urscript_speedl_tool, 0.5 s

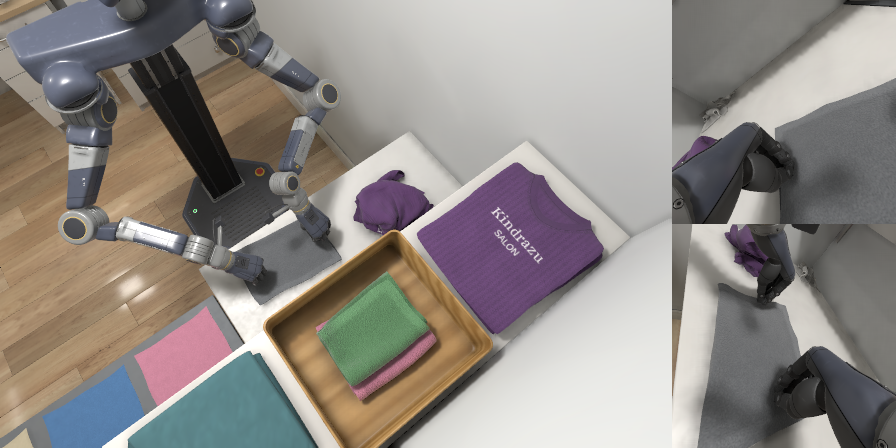R -257 1246 344, 0 100 0, 99 0 -11, 0, tips 15 39 124, 21 51 126, 4 51 125, -13 51 122, -28 53 109. L -75 1246 453, 0 100 0, -74 0 67, 0, tips 15 -42 124, 21 -52 126, 4 -50 125, -13 -51 122, -27 -53 109. Base. Camera 1286, 0 93 37, 100 0 0

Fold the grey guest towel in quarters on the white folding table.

speedl(in_tool([0.001, 0.001, 0.033, 0.00, 0.00, 0.00]), a=5) # right
rq_move(255) # right
set_thumb([0.001, 0.007, -0.003]) # right
set_index([-0.001, -0.006, -0.002]) # right
set_middle([0.001, -0.004, -0.001]) # right
set_ring([0.000, 0.000, 0.000]) # right
set_little([0.000, 0.000, 0.000]) # right
speedl(in_tool([0.000, -0.001, 0.033, 0.00, 0.00, 0.00]), a=5) # left
rq_move(255) # left
set_thumb([-0.002, 0.010, 0.004]) # left
set_index([0.000, -0.005, 0.003]) # left
set_middle([0.000, -0.002, 0.001]) # left
set_ring([0.000, 0.000, 0.000]) # left
set_little([0.000, 0.000, 0.000]) # left
set_base([0.000, 0.000, 0.000])
